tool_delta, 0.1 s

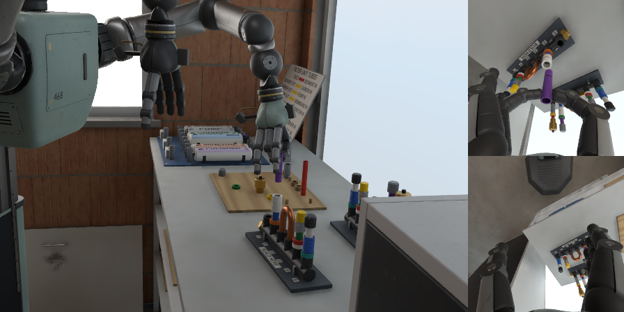R -140 213 1057, 0 100 0, 20 0 98, 126, tips 0 -75 145, 23 74 147, 0 74 147, -23 74 147. L 125 351 1232, 19 97 -15, 47 5 88, 10, tips 0 16 128, 23 -81 144, 0 -12 130, -23 -78 145. Base. Camera 573, 1 27 96, 100 -4 0

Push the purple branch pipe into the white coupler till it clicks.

R500500500 L499494505500500500490t500493496i500500500m500512494r500500500 B500500500
